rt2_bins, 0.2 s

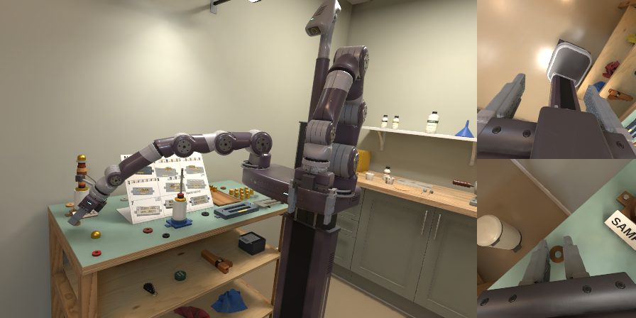R 696 -480 905, 51 -34 -79, -54 -84 1, 24. L 276 231 1102, -1 0 -100, 20 -98 -1, 94. Base. Camera 915 606 1363, -68 -72 -18, -74 67 10

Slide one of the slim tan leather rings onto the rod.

0 107 134 146 131 140 116 255 128 128 128 128 128 128 0 128 128 128
